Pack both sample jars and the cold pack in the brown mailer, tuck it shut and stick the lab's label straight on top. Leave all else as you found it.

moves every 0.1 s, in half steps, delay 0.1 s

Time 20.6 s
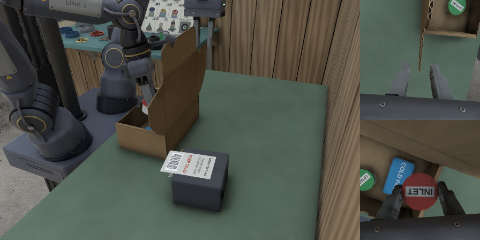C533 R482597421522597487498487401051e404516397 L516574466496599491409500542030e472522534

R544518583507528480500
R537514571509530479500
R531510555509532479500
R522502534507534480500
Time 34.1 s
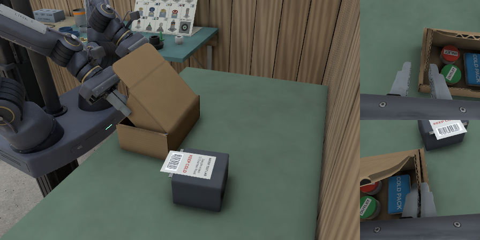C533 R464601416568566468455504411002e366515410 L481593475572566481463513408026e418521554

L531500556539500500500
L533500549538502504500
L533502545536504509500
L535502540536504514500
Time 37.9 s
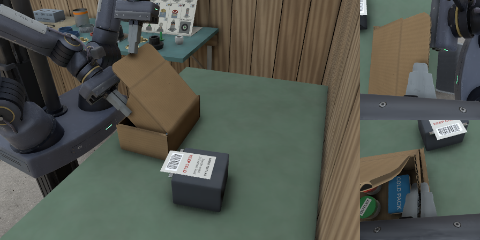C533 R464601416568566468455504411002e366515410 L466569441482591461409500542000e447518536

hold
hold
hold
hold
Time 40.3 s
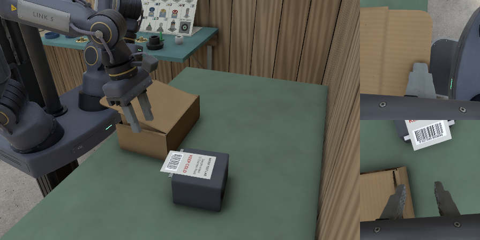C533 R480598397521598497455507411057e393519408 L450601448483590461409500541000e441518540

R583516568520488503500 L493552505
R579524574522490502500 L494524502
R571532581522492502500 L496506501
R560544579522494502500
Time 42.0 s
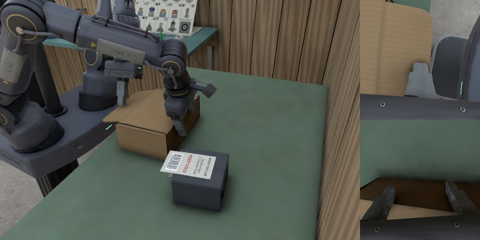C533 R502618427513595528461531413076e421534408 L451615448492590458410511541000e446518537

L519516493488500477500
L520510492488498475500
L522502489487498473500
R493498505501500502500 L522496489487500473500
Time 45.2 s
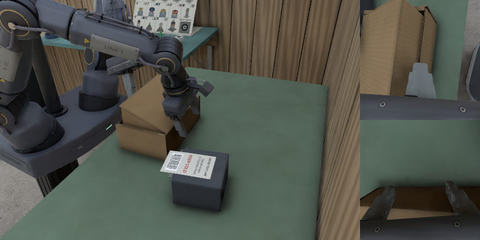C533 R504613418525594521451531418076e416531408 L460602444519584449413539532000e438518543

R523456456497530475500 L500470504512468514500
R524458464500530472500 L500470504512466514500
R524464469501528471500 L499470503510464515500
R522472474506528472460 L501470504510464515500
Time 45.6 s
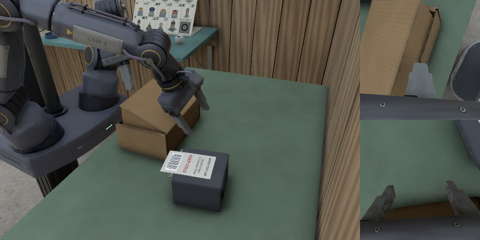C533 R510605410546588512442540429076e409526408 L460596445521590461405527512000e439518541

R521482477508528471460 L510474498510466515500
R518490475508526473460 L524478490509470511500
R516492474510526472500 L549490476507482508500
R514492471512526471500 L565506468503494503500
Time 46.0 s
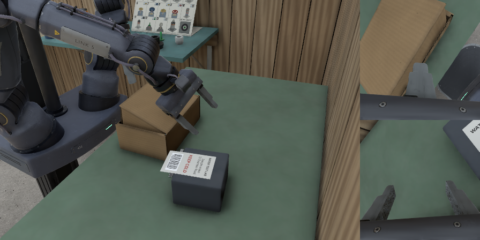C533 R514602405564576507439557445061e405524407 L466592443519594471402518494000e445517535

R511490468512526471469 L555526471
R506484465510524472500 L530538484
R500472461510524470500 L505548496
R494464459509522468500 L491550504
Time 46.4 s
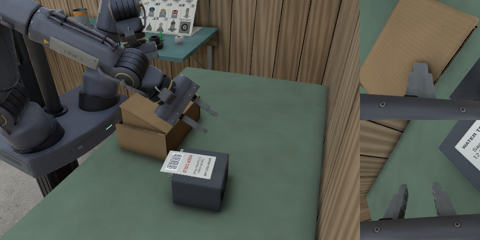C533 R516599398579561500444573461036e401524404 L473599439519594471402518494000e451518528

R488458453509522468500 L487548505
R482452449509522468500 L491540504
R474446446508522467500 L493532503
R461450445506522467500 L494526502
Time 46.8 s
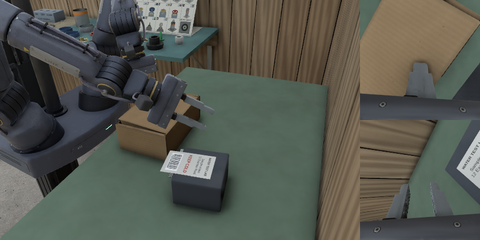C533 R512590387590542489457586474030e392524396 L472608439519594471402518494000e453518526

R438470447508520471500 L494516502
R420494457512516476500 L498500501500498500510
R411530478514510486500 L507464506501492504506
R415560504516502498500 L515434511504484505508
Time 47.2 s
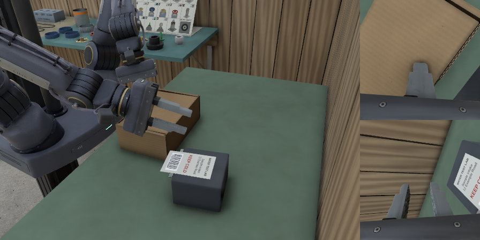C533 R497588378594527481470594485030e379525389 L472608439519594472402518492000e452518526

R420582521519496505500 L525440520506476509500
R427588523525494507500 L533468523507468512511
R447582508530498505500 L538488526508464514500
R468564491530502501500 L538494524510464513507
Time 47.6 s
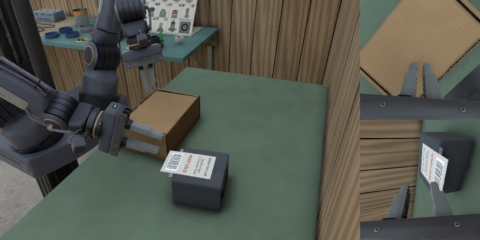C533 R483605382594533488467594500030e375529382 L478599444517596480405511472011e451518528

R483540490522502500500 L536494524509464511500
R494514496508500499500 L536494524507466512504e519506493
L535492527507466512500e521506494
L535494527508464514504
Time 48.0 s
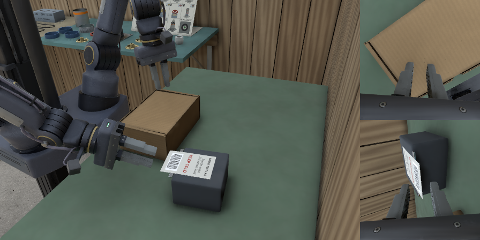C533 R481611380594534491467594510030e374533377 L487598449511599491416504446023e455519526

L534494525510464513500
L536494524509466511504
L535494523507466512500
L534494525507464512505
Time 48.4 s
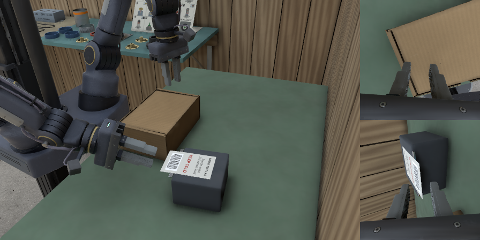C533 R481611380594534490467594510030e374533377 L494597453504600497429501429027e458520524

L534494525509464511500
L534494525510464513504
L535492523508464514500
L532494521507468512500
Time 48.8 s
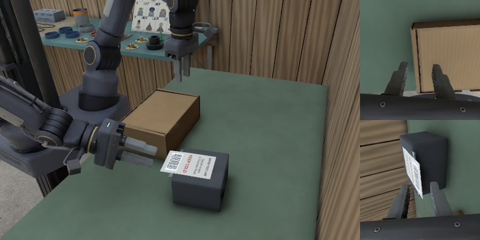C533 R481611380594534490467594510030e374533377 L501596458494600503450500413036e463522521

L519496514505480507500
hold
hold
hold
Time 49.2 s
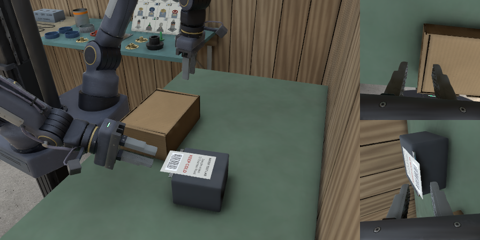C533 R481611380594534490467594510030e374533377 L504596460490599505458500409036e464523520

R517498500500500500495
R536498498500500500492
R542498498
R538498498500500500470
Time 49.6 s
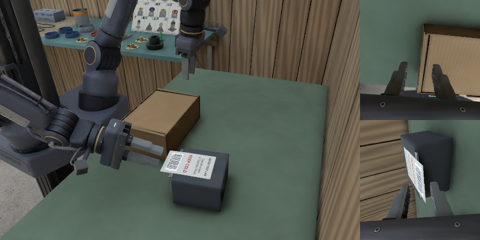C533 R488611380594534491467594510016e378534376 L504596460490599505458500409036e464523520

R525498498 L499498503
hold
hold
hold
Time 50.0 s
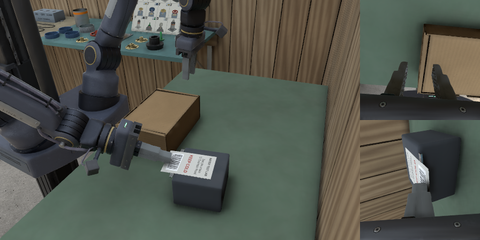C533 R491611379594534491467594510000e381535376 L504596460490599505458500409036e464523520

hold
hold
R493478503
R484454509499500498500
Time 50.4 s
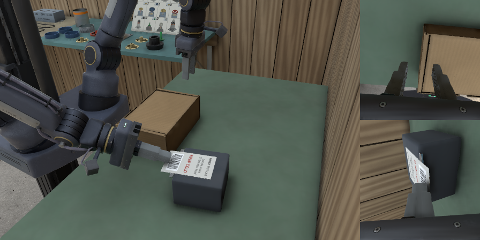C533 R490609379594534491467594510000e380534376 L504596460490599505458500409036e464523520

R473426524502508488500
R464414540506516476500
R463416552505520474500
R463428554504520479500
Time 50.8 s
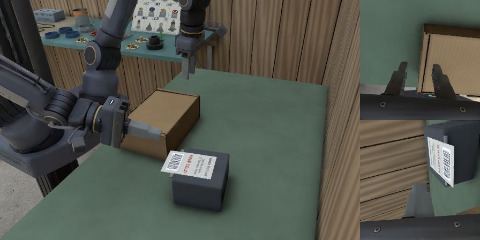C533 R484593386596522483480597515000e372525387 L504595460490599505458500409036e464523520

R469442551504518483500
R474456549504516488500
R480466547502514495500
R483470550501514497500
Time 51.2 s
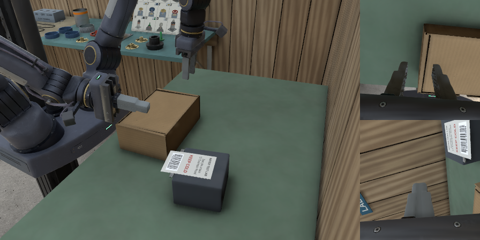C533 R478583398594514470491598519000e369521396 L504596460490599505458500409036e464523520

R490480549501512502500
R494488550500510506500
R496496555503506512500
R500502560504504516500
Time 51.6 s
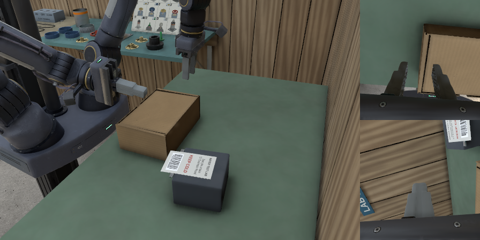C533 R477581407592519465488597520000e371519399 L504596460490599505458500409036e464523520

R503508566506502519500
R505514571507498523500
R504518580507492529500
R502520585506486532500
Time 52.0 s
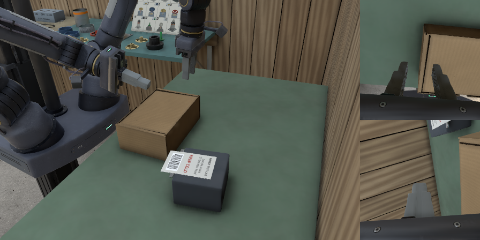C533 R478583422588535467472593524000e376519401 L504596460490599505458500409036e464523520

R497520590506480530500
R492520583507480527500
R493510552505486517500
R496504521
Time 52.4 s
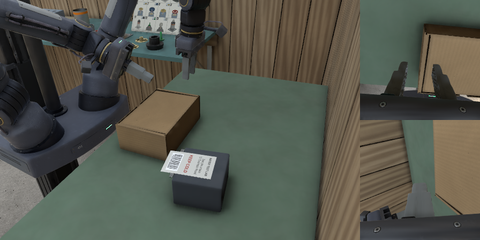C533 R477587438583552480452585522000e380518402 L504596460490599505458500409036e464523520

hold
hold
R490494459497510486540
R481490421494518474500
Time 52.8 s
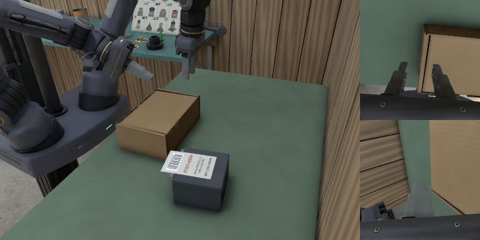C533 R477587436584550478455586523000e378518402 L504596460490599505458500409036e464523520

R484488401494520468500
R493486403498518468500
R502490409500514472500
R504494419501508476500
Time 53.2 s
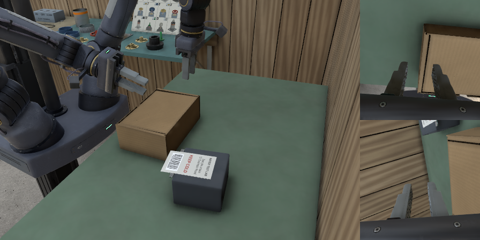C533 R475585416589531466477594525037e372518401 L504596460490599505458500409036e464523520

R503502428501504480500
R505506431500500485500
R505514438498496490500
R503520443497494493500
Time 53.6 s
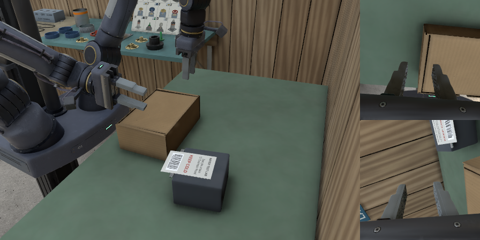C533 R477586401592521466488596525040e372520397 L504596460490599505458500409036e464523520

R503526449497492497500e504518466
R504532451497488499500
R503538454497486503500
R503548454497486508500
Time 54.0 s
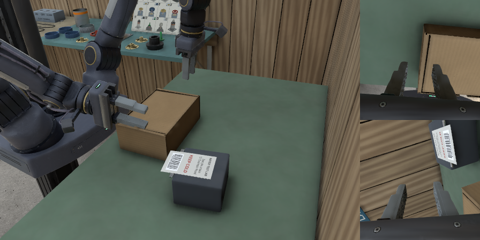C533 R478593391594520473487596523040e372524390 L504596460490599505458500409036e464523520

R505558455494484513500
R509562458493480516500
R513562467490476519500
R517556478489474520500
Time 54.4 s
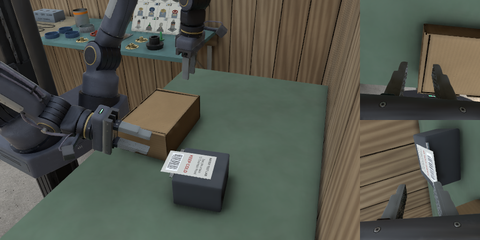C533 R480606382594529485473595516040e374530381 L504596460490599505458500409036e464523520

R511532491490482513500
R504510499
hold
R499498503
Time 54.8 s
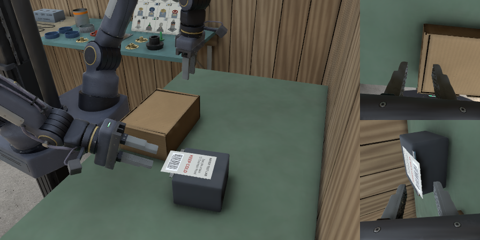C533 R481610380594534491467594509040e375532378 L504596460490599505458500409036e464523520

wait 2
R517498500
R536498498
R542498498
R538498498500500500460
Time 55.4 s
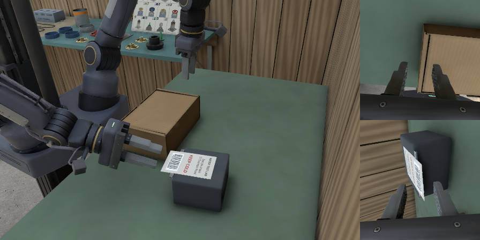C533 R486611380594534491467594509040e379534377 L504596460490599505458500409036e464523520

R523498499
R511498500
hold
hold
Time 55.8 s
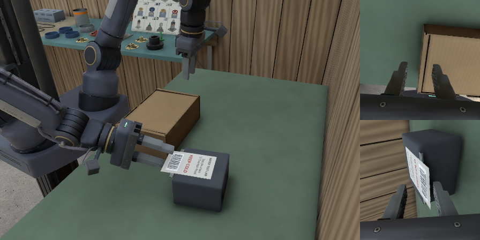C533 R491611379594534491467594509025e381535376 L504596460490599505458500409036e464523520

hold
hold
hold
hold
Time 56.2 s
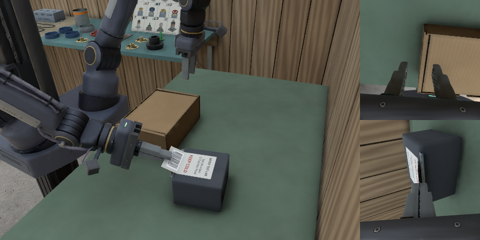C533 R491610379594534491467594509000e381535376 L504596460490599505458500409036e464523520

R493478503
R484454509501502497500
R471428525502508488500
R466416539503516480500
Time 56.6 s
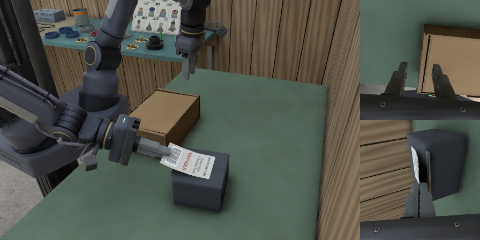C533 R489605380594533490468594510000e376530381 L504596460490599505458500409036e464523520

R467420552504520477500
R470438553505518481500
R475452551506516487500
R478458552504516490500
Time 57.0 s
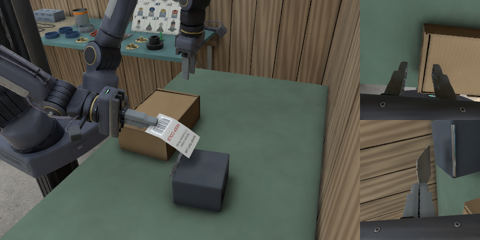C533 R482590390596519478484597516000e371522392 L504596460490599505458500409036e464523520

R484466552502514495500
R488474550502512499500
R490482549501510502500
R491486553502510506500
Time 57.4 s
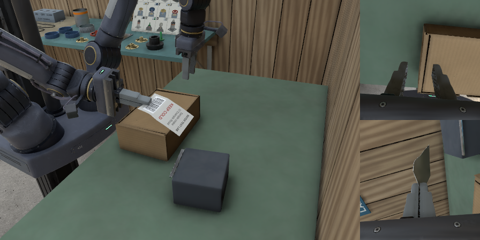C533 R479583402593517469488597519000e371520398 L504596460490599505458500409036e464523520

R495492556502508510500
R497496562503504514500
R498504564505500517500
R498508570505498522500
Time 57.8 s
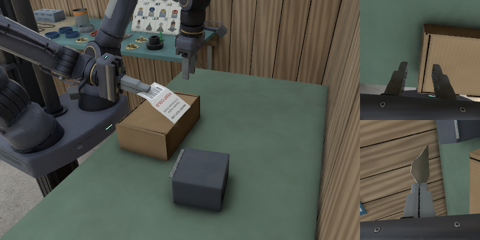C533 R478582413591525466482596522000e374519401 L504596460490599505458500409036e464523520

R498512576506494526500
R497516583507488529500
R493518589507482529500
R491516584507480527500
